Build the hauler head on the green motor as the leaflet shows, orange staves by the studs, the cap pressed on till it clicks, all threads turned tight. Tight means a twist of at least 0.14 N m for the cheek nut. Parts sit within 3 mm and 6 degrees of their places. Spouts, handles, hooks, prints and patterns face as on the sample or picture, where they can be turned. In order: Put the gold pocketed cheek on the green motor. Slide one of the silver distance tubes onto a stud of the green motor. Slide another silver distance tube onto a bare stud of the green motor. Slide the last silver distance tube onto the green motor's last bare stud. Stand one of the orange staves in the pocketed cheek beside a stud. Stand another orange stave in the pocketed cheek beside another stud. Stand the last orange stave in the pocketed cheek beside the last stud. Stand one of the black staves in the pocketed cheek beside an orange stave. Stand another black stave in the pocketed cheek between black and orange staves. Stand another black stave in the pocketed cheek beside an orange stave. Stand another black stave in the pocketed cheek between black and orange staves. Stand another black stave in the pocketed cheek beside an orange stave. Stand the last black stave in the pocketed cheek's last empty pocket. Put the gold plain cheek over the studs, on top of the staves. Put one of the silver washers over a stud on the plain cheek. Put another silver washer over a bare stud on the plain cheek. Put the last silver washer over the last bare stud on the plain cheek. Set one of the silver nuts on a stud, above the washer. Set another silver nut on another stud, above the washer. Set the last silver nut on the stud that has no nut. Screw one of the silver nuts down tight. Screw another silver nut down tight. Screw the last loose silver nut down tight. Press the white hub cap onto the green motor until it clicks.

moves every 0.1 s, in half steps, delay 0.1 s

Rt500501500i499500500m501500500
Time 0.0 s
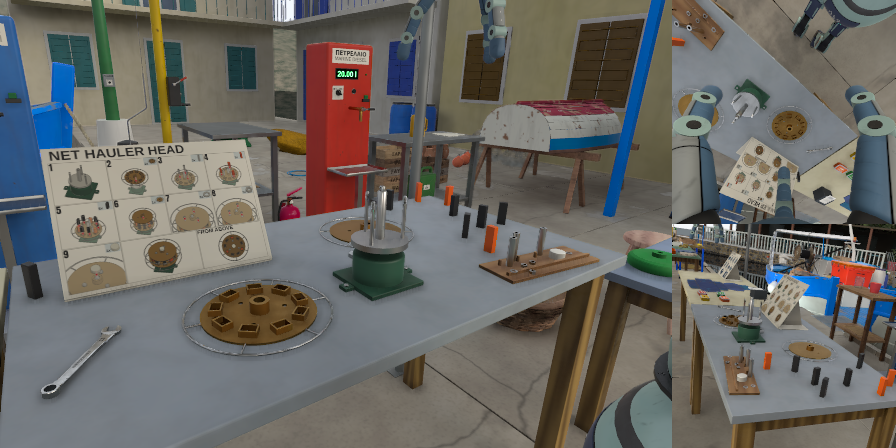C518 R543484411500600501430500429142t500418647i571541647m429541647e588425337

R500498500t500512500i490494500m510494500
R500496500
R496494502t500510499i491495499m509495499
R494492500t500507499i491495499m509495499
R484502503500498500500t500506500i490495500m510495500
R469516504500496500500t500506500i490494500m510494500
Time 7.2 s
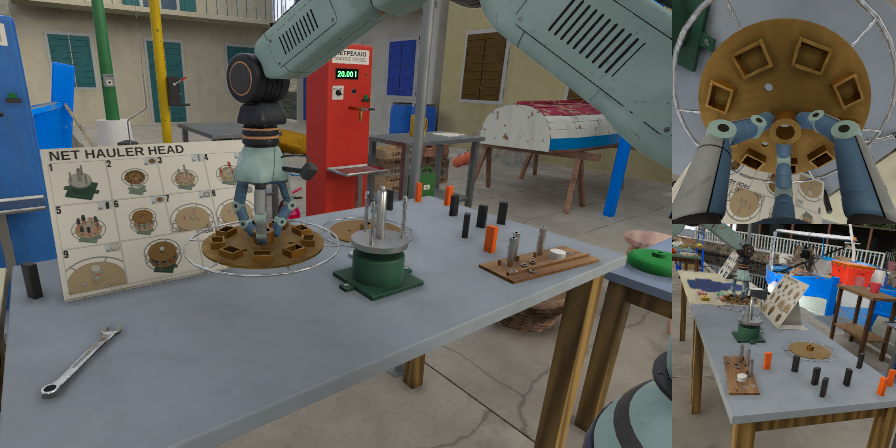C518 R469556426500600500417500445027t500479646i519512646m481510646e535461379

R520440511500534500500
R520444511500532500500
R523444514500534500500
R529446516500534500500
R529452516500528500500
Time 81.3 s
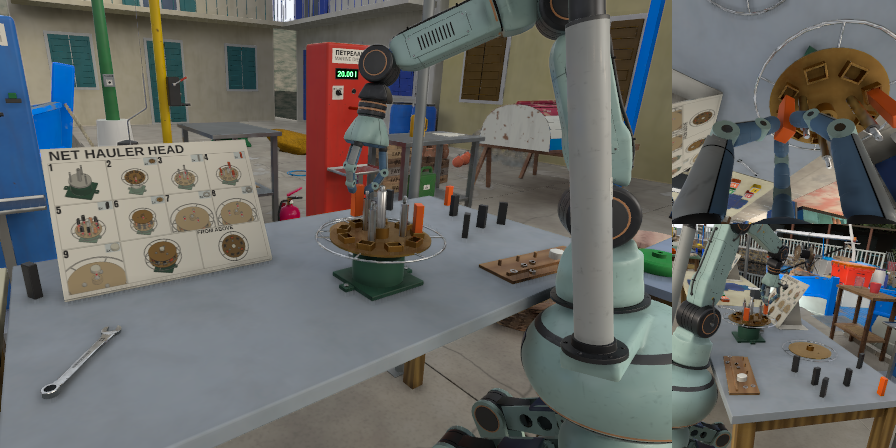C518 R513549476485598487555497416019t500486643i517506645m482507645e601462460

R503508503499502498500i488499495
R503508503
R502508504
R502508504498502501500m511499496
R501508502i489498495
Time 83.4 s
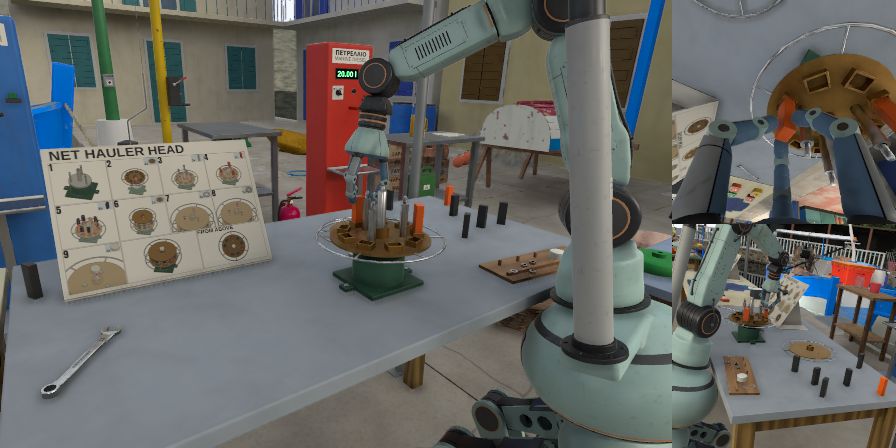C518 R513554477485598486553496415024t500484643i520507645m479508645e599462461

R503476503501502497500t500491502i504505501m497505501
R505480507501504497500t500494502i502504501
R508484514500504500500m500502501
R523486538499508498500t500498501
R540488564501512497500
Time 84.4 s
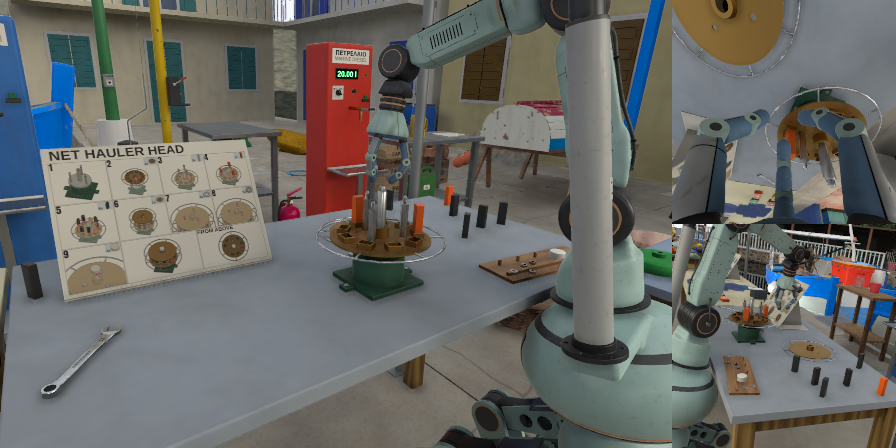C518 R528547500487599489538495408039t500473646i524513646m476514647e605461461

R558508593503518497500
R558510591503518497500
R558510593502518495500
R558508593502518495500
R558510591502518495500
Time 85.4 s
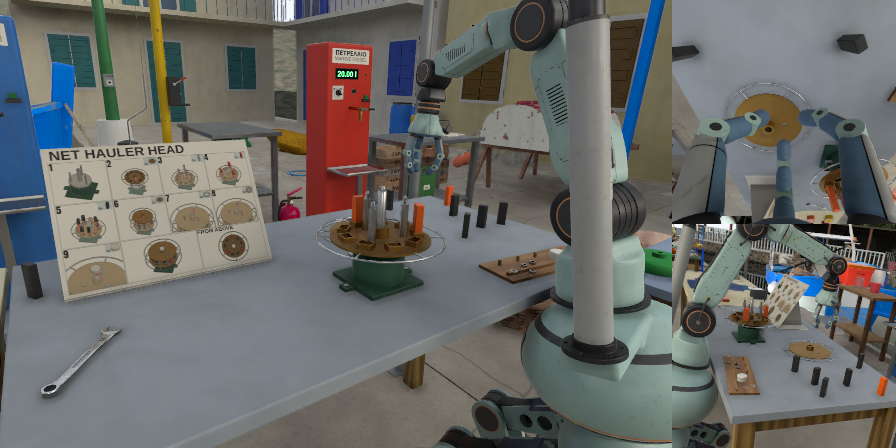C518 R559551551491599494504495400039t500473646i524514646m476514647e600467479

R558508591502518495500
R556510592502518495500
R556510592503518497500
R557508589503518497500
R557508589502518495500
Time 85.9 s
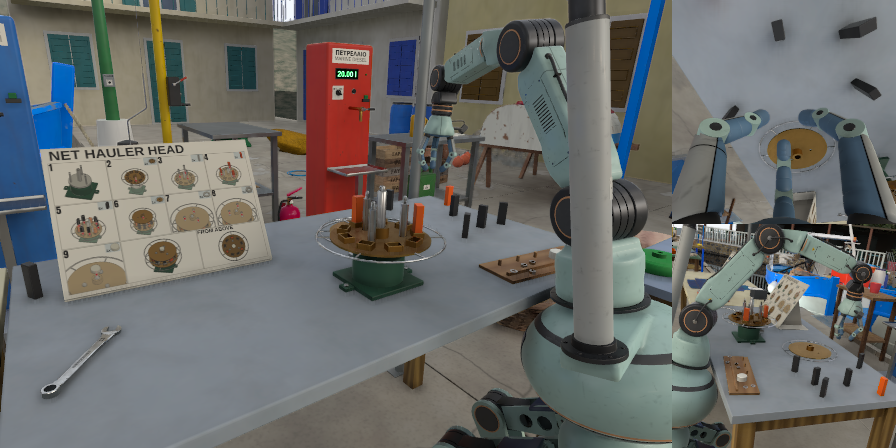C518 R575554576494600497487496401039t500473646i524514646m476514647e601477496

R558510591502518495500
R558512593502518495500
R558512593503518497500
R554514588503516497500
R545522570503514497500
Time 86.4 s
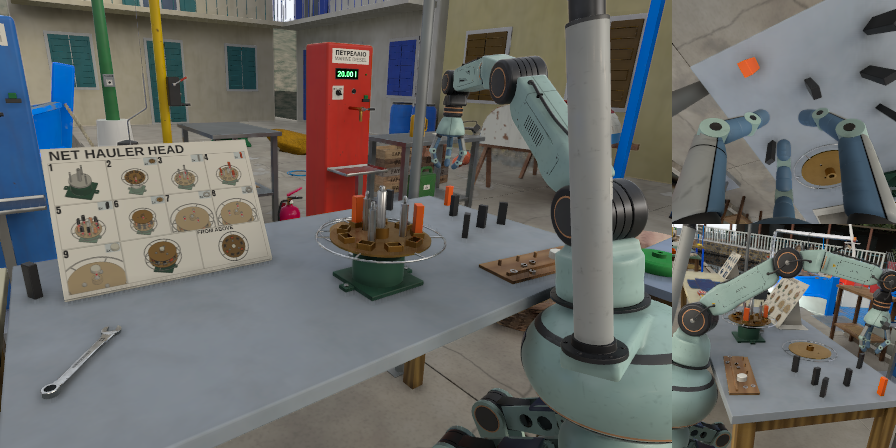C518 R591556602497600498470498405039t500472646i524514646m476514647e606495517

R532530550501512497500
R521532530501510497500
R512534519502508499500
R505530511502504499500
R501522508502504499500
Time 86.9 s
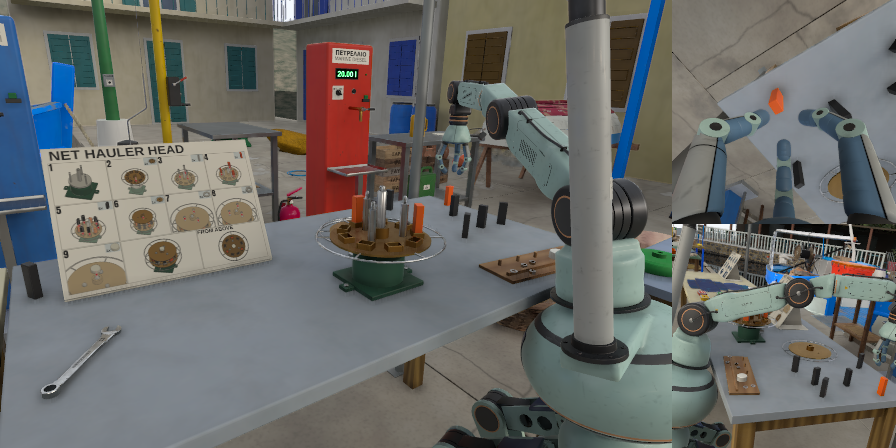C518 R599564614499600499459499409039t500472646i524514646m476514647e611515530

R500514504
hold
hold
hold
hold
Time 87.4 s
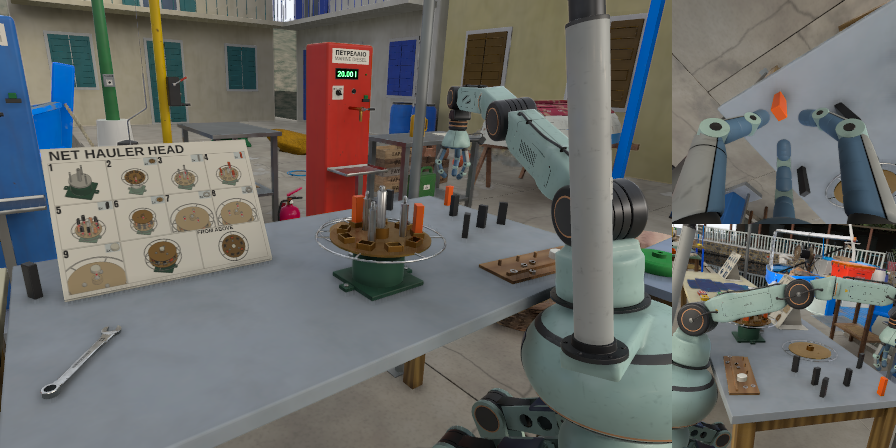C518 R600567615500600500458500409039t500472646i524514646m476514647e610516530

R500516500
R503534501
R502540499
R500540500
R500534500
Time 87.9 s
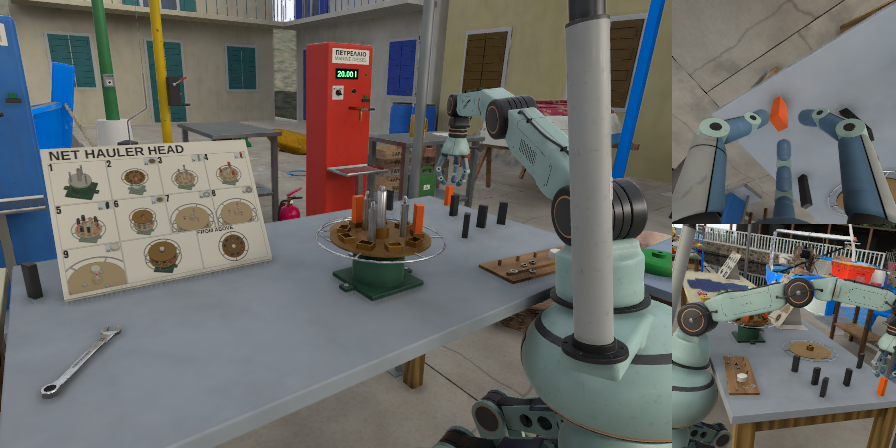C518 R600574615500600500458500409039t500472646i524514646m476514647e610515529

R500526500
R500512500
hold
hold
Rt500506500i495497500m505497500
Rt500502500i499499500m502499500
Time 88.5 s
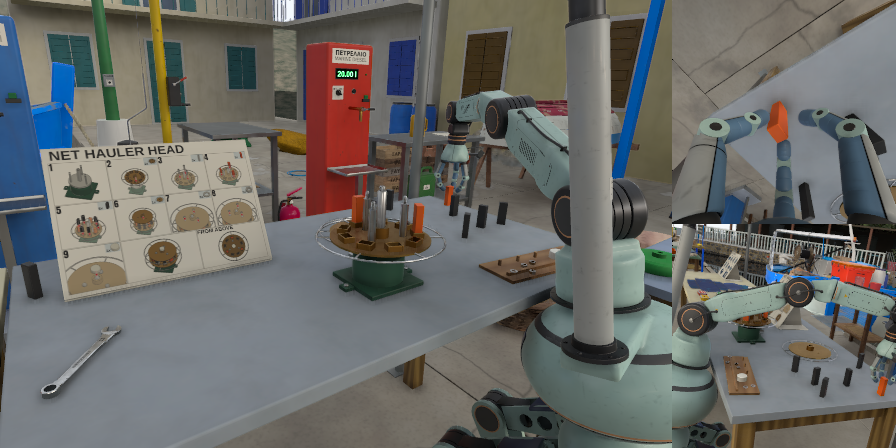C518 R600579616500600500458500409039t500472646i524514646m476514647e610515529

Rt500505499i494496498m506497498
Rt500505500i496498500m505498500
Rt500504500m504498500
Rt500499501i498499501m498501501
Rt500498500i497498500
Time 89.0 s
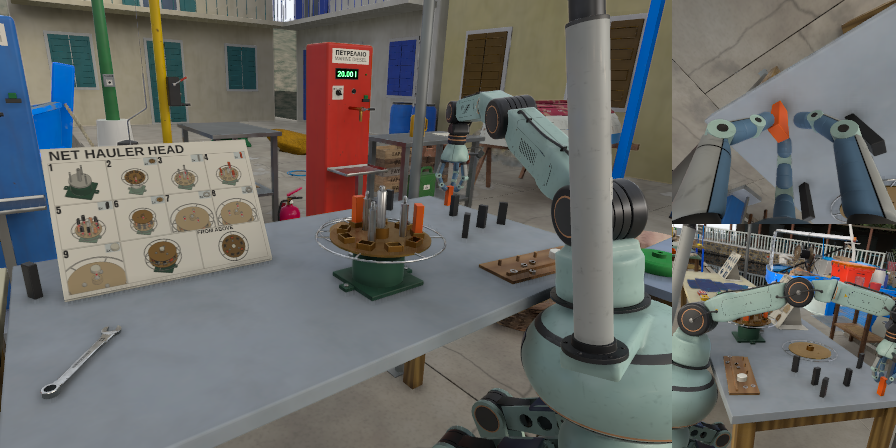C518 R600579616500600500458500409027t500479647i518511646m482511647e610514529

Rt500504498i497498498m504497498
Rt500509497i493496496m510494496
Rt500512496i490494495m514492494
Rm512491494
Rm510489495
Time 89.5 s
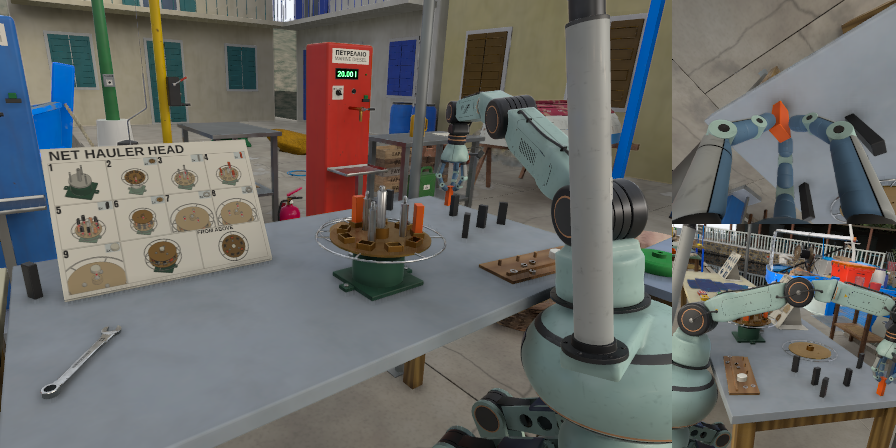C518 R600579616500600500458500409019t500481646i511507643m484512646e610515529

Ri498499499m508488495
hold
hold
R500486500m508487494
R497470499499502498500
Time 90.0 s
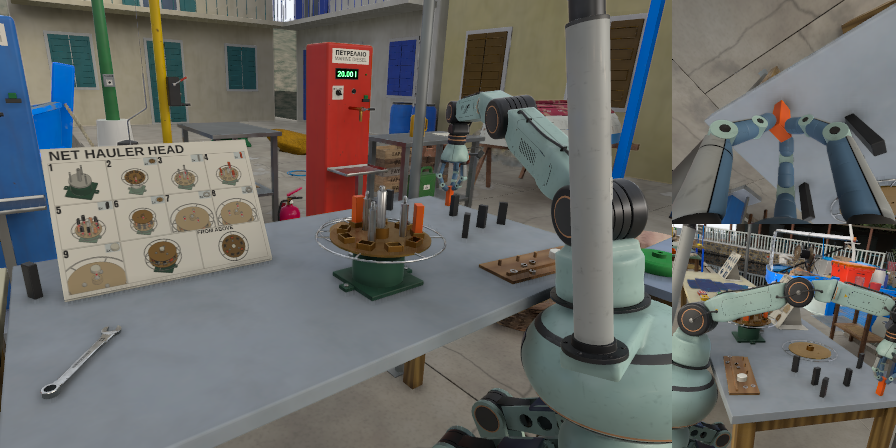C518 R600579616500600500458500409017t500481646i509505642m485512646e610515529

R495458493499506498500
R489450485500508500500
R476440464500510500500i498500499m507487494
R460434441500514500500
R449444426500516500500
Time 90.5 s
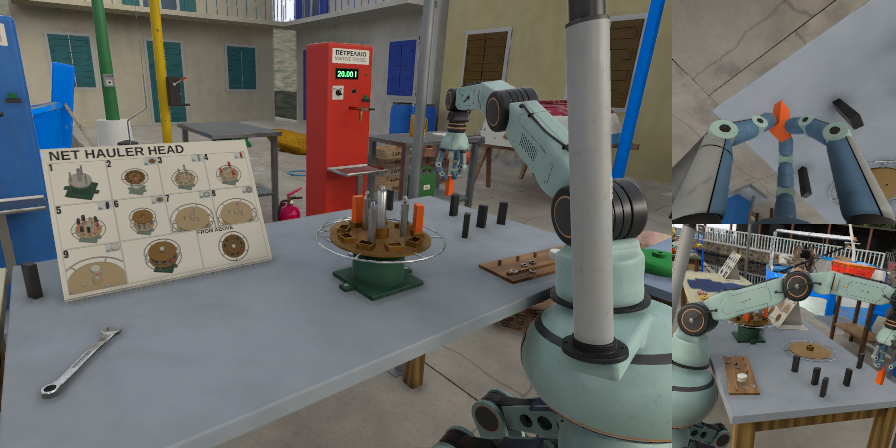C518 R597567612500600500453500412017t500481646i509505642m485512646e608507526

R444458417500516500500
R443468416500516500500
R442470414498514501500m508486494
R442470414498514501500
R441468412497516499500
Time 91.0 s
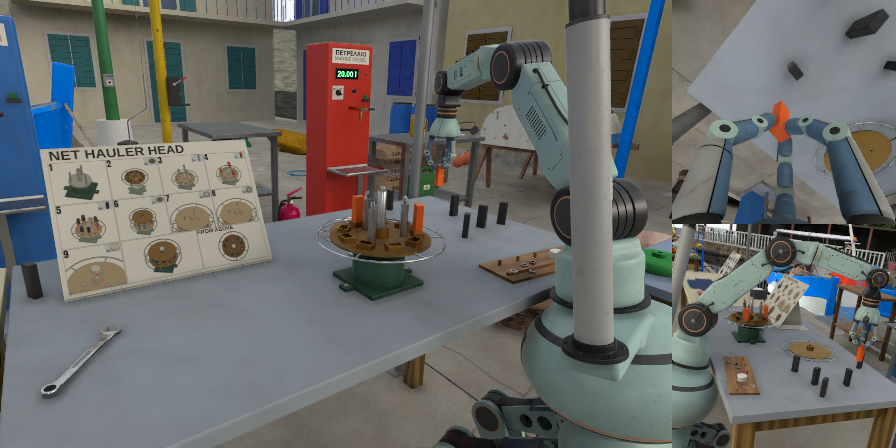C518 R582555589500600501440501420017t500481646i508505642m484511646e601483505

R442468414499516498500
R440470414500516500500i500500501
R439470413498516501500
R442470414498516501500i499498499
R442468414498516501500
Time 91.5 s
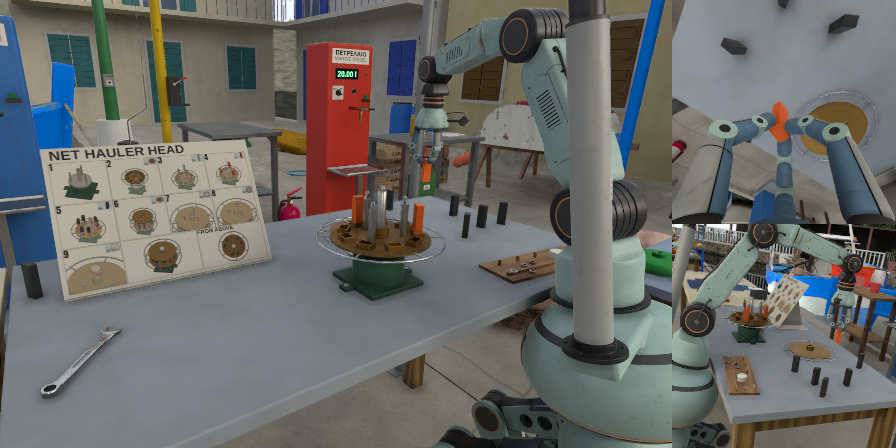C518 R566547565501600501428501430017t500480647i508505643m483510646e599471485

R442470414498516501500
R439470413498516501500i500501499m508487494
R442470414500514500500
R443470411500514500500
R445470410498516501500i499499499m509488494
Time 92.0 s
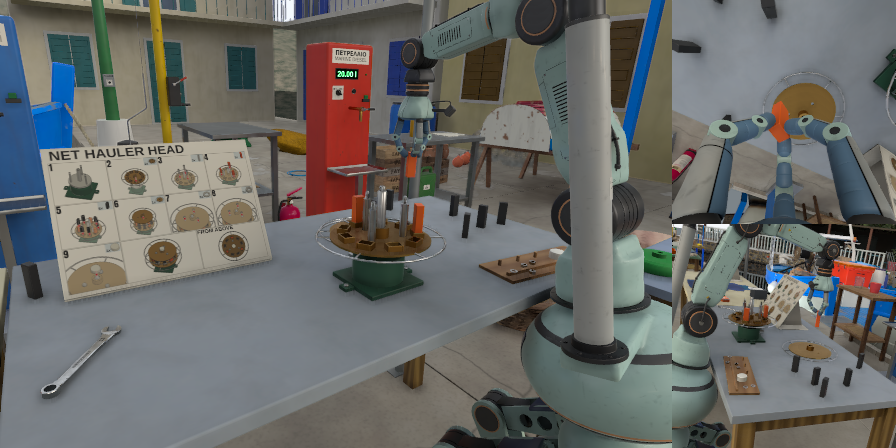C518 R550539540501600501419501442017t500480647i508505641m483510646e600464470

R445468410498516501500
R447470410498516501500
R449470409498516501500t500510495i500500501m508487494
R450470408498516501500
R452470405498516501500
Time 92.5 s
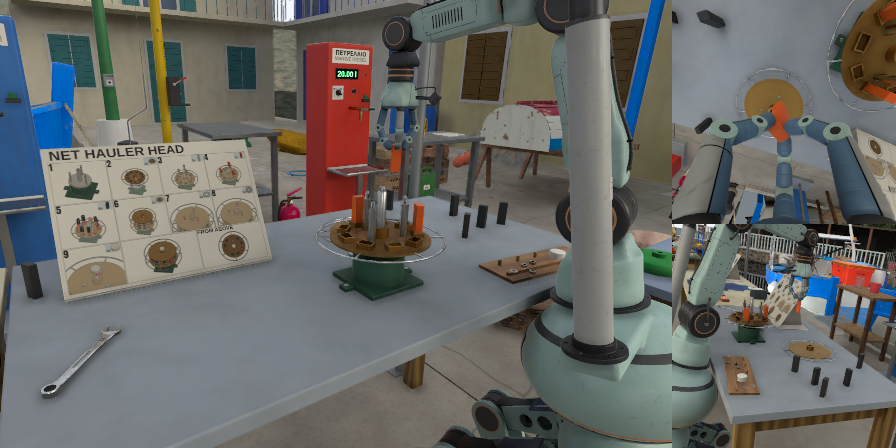C518 R536530515501600502411501455017t500480647i508505641m483510646e604461462

R454470406498516501500i498499499m508488494
R458470405498514501500
R461470402500514500500
R464470398500516500500i500499500m508487494
R469472400498516501500
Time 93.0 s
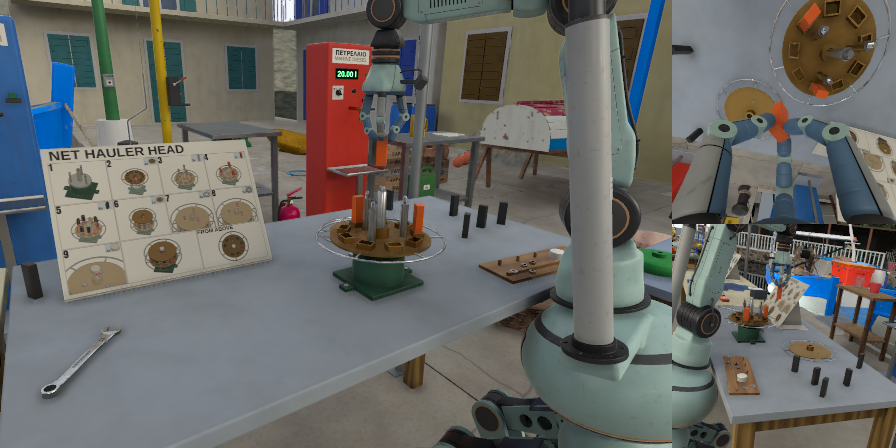C518 R525522488501600502405501469017t500480646i507505642m483510646e606460459

R473474399498516501500
R478480396497516499500
R480498396497516499500
R482520399498516501500
R483548414498514501500
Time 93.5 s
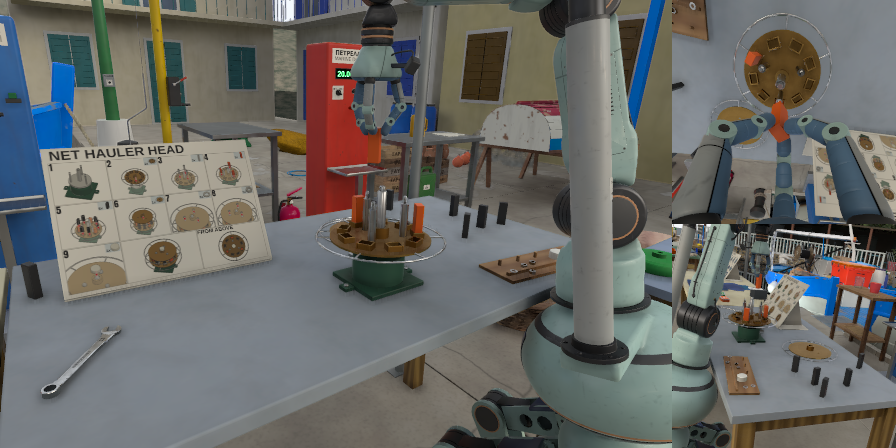C518 R518517460501600502401502484017t500480646i508504642m483510646e603461457

R488572429498514501500
R490592450498516501500
R495598467498516501500
R497588484498514501500i499499499m509488494
R500570494500510500500
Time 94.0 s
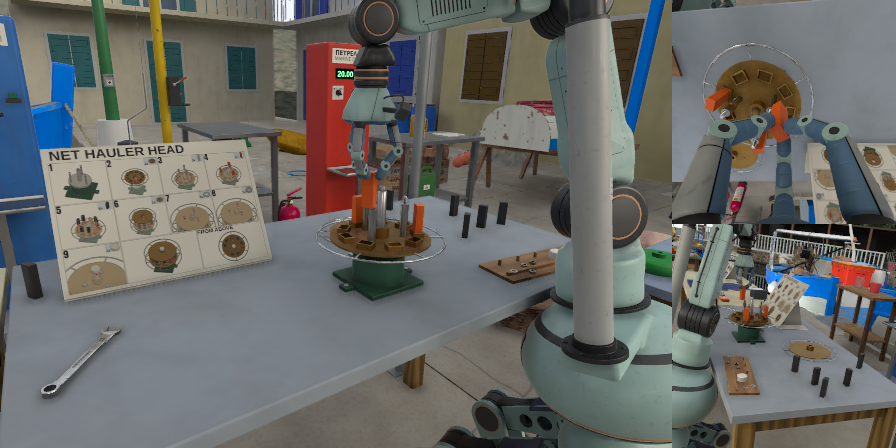C518 R515537443501600501400501499017t500480646i508504642m482510646e599461456

R501550497500506500500i499500500
R500530500498504501500
R500514500
R500506500
hold
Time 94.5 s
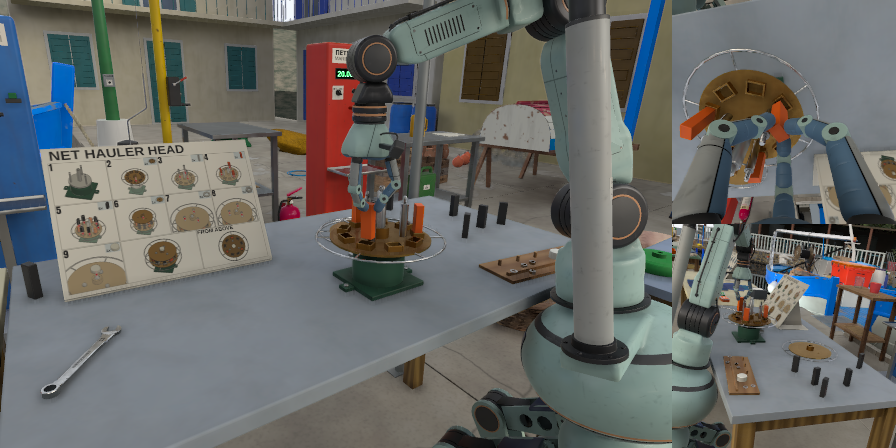C518 R515549442501600501400501505017t500480646i508505642m483510646e596462455

hold
hold
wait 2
R500500500500496500500
R500504500498490501500
R500506500497486503500
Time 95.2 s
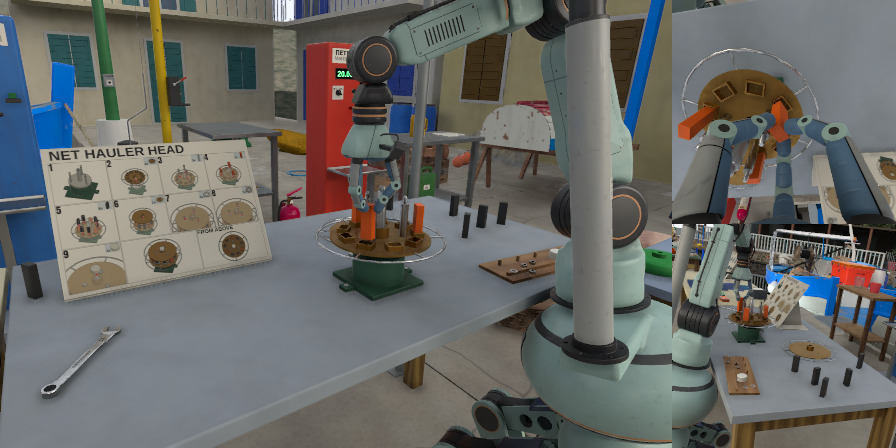C518 R515549441501600500400501503017t500480646i507505642m483510646e596462455

R497506499497486503500
R499508498498488501500
R500510500498494501500
R500510500t500510496i500499499m509489495
R500510500
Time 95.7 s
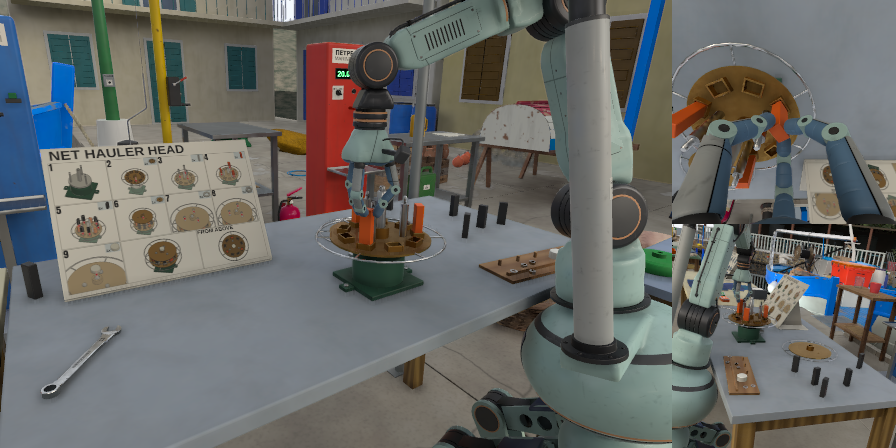C518 R515551441499600498400499493017t500480646i507505642m483510646e596462456

R500510500
R500510500
R500508500t500505498m505494497
Rt500499500m501500500
R500500500t500498500i502501500m498501500
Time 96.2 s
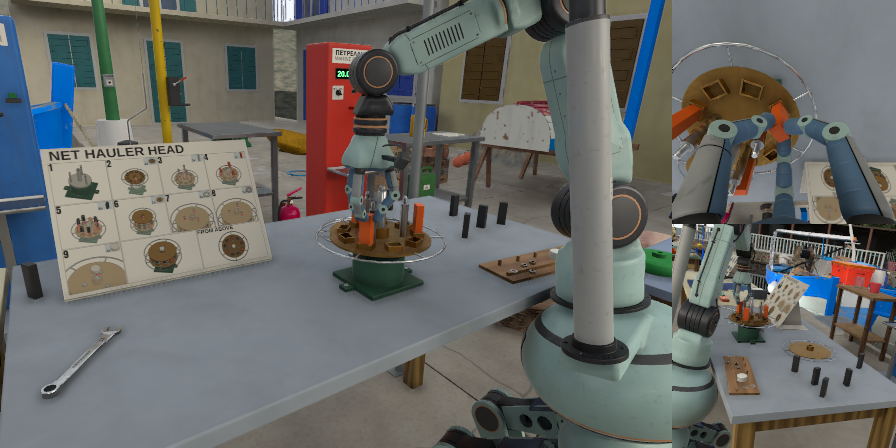C518 R515554441499600498400499493017t500480646i508504641m482511647e596462456

Rt500497500i503502501m497501500
hold
hold
Ri503502501
Ri506504502
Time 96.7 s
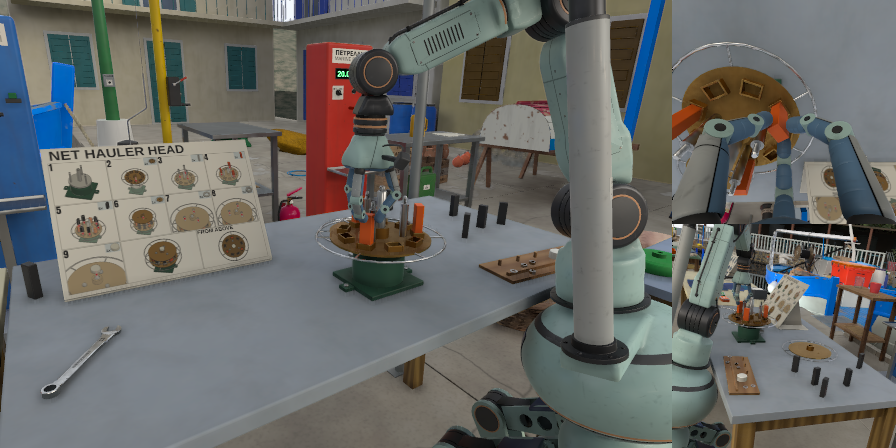C518 R515554441499600498400499493023t500477646i511506642m480512647e596462456

Ri508505503
R500488500i507504503
R500474500t500496500i507504502m497502500
R501454502500502500500i506504501m496502500
R502438506t500496500i505503501
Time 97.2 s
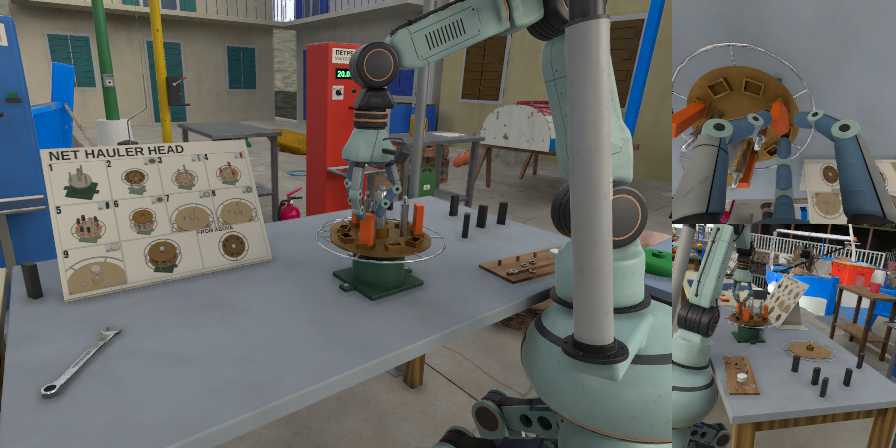C518 R515550441499600498400499493033t500475646i520511646m478513647e597462456

R509430520500504500500
R515428537500506500500
R528442562500508500500
R537462582501508497500
R544482594501506497500
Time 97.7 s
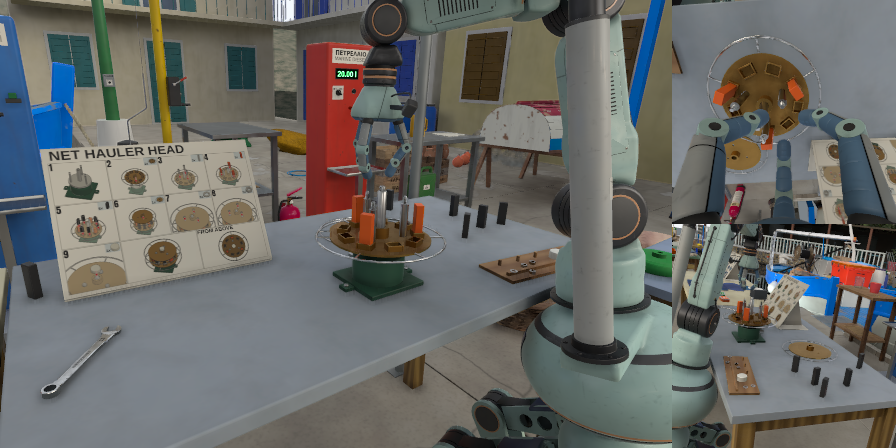C518 R520533452498600498400498499040t500472646i524514646m476514647e605460457

R544500599502506499500
R548512599502508499500
R549518596502508499500
R551520596502508499500
R557522593502508499500
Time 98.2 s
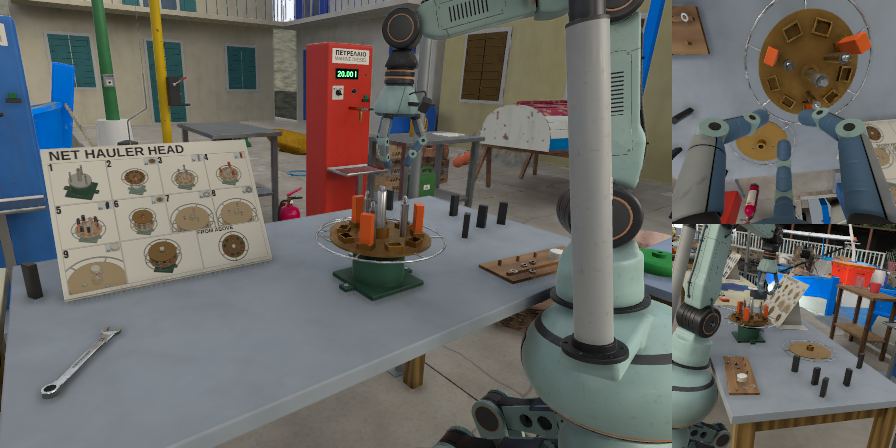C518 R532534479499600498400499506040t500472646i524514646m476514647e614459456

R563524588502508499500
R569524586502508499500
R571522581504508498500
R576522577504508498500
R581522574501508497500
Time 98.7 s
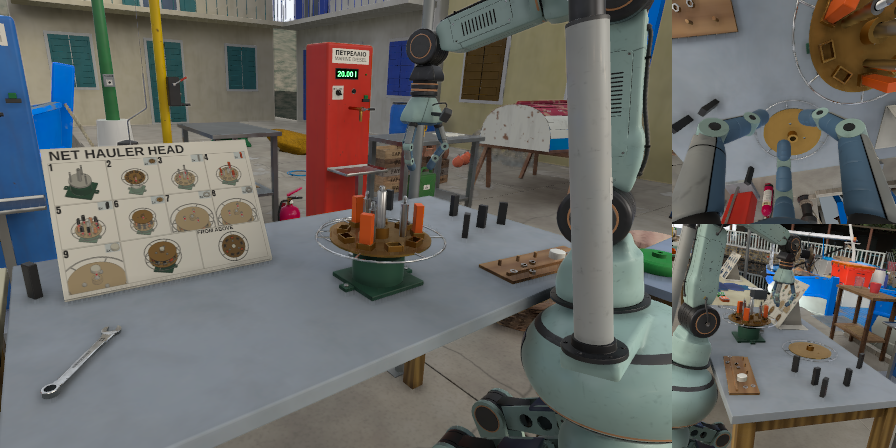C518 R550540502499600499401499513040t500472646i524514646m476514647e617458452

R584522571501508497500
R584522567502508499500
R583522563502506499500
R585528558503506497500
R587536552503508497500
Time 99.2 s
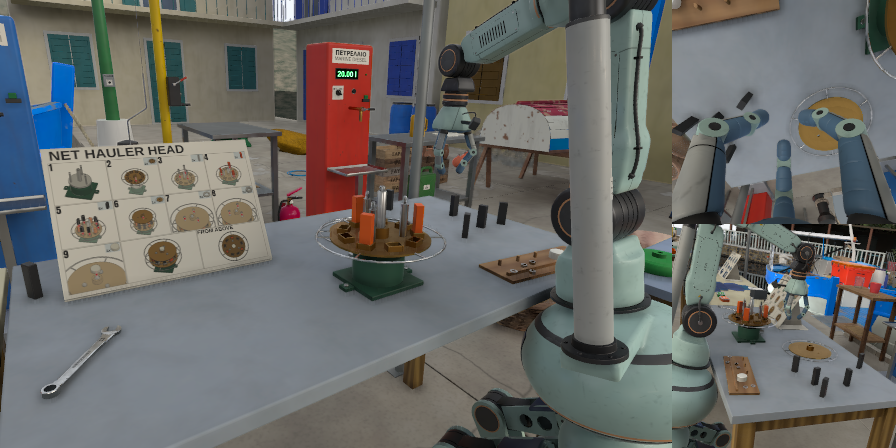C518 R573545521499600499402499520040t500472646i524514646m476514647e615458450

R583550548502508499500
R574564543502508499500
R554570531501506497500
R529566518501506497500
R512550508
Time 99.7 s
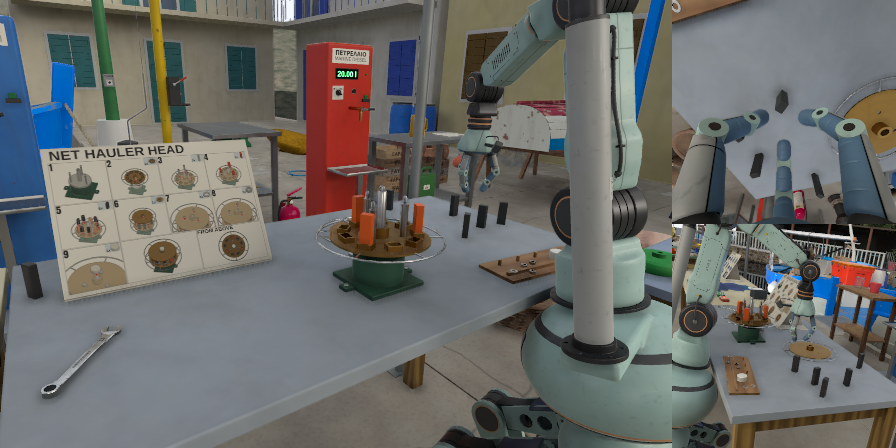C518 R591561532499600499404499526040t500472646i524514646m476514647e610459456

R505534502
R503520501502502499500
hold
hold
R500500500
hold
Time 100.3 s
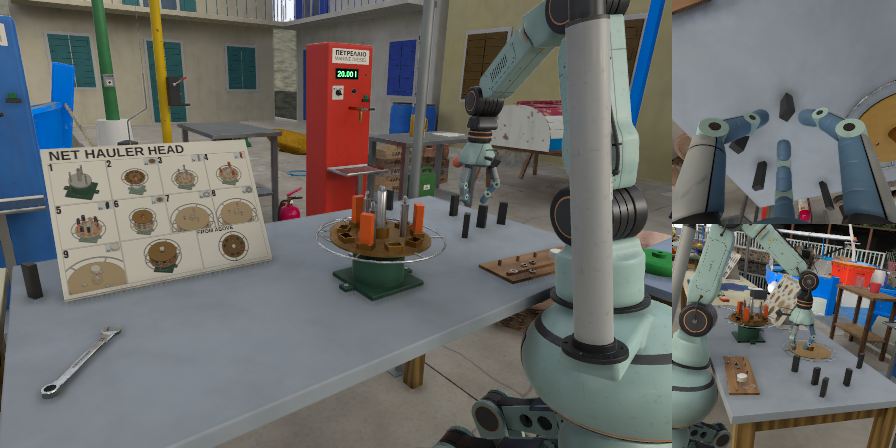C518 R593567533500600500404500528040t500472646i524514646m476514647e609460461

hold
R500508500
R500518500500504500500
R503536501500506500500
R503546503500506500500
R503540501
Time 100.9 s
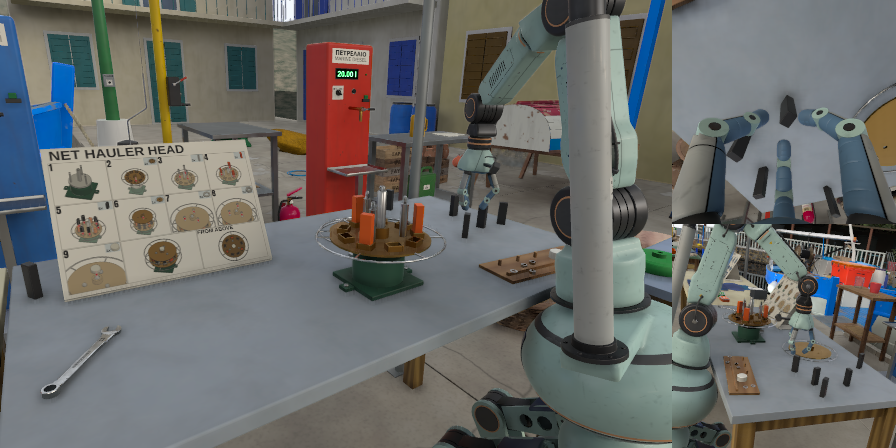C518 R593573533500600500405500531040t500472646i524514646m476514647e608461463

R500528500
R500518500
R500512500
hold
hold
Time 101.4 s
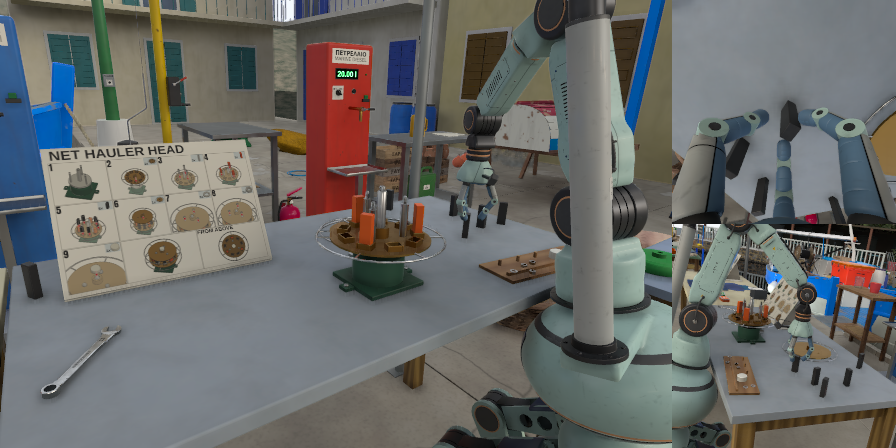C518 R593579533500600500405500532040t500472646i524514646m476514647e607462468

Rt500505500i495497500m505497500
Rt500503500i499499500m502499500
Rt500504499i494497498m506496498
Rt500504500i496498500m505497500
Rm504498500
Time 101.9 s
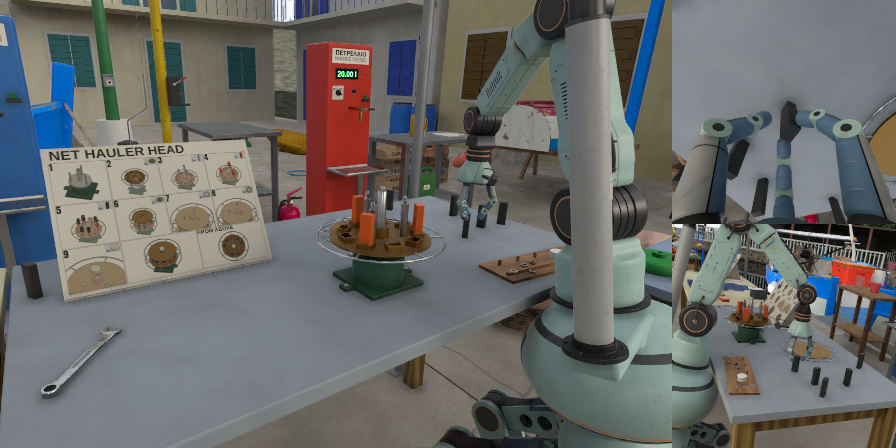C518 R593579533500600500405500532031t500476646i520512646m480511646e607462468

Rt500503501i502501501m499501501
Rt500504500
Rt500501500i498499499m503499499
Rt500504498i492495497m508495497
Rt500507497i487493495m513493495
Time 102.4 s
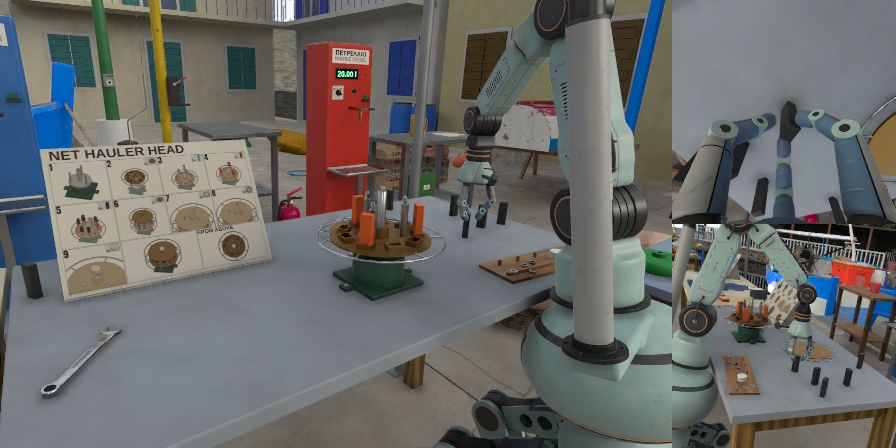C518 R593579533500600500405500532027t500481646i520511646m481511647e607462468

Rt500508496i486493494m513493494
hold
Rt500502499
Ri488497495
hold
